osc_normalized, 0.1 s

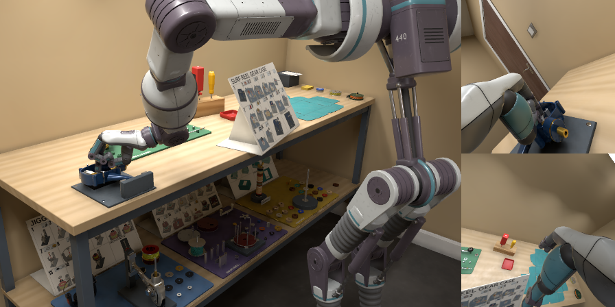R 597 68 567, 0 0 -100, 100 0 0, 119, tips 21 -14 152, 30 130 154, 6 130 155. L 303 808 57, 15 51 -85, -23 -81 -53, 0, tips 29 -54 100, 26 -60 154, 8 -54 93. Base. Camera -923 989 584, 83 -42 -37, -44 -90 3

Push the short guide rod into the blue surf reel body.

[0.000, 0.000, 0.000, 0.000, 0.000, 0.000, -1.00, 0.000, 0.000, 0.000, 0.000, 0.000, 0.000, 0.000, 0.000, 0.000, -0.003, -0.001, 0.005, 0.000, 0.000, 0.000, 1.00, 0.000, 0.000, 0.000, 0.007, 0.010, -0.007, 0.000, 0.000, 0.000, 0.000, 0.000, 0.000]
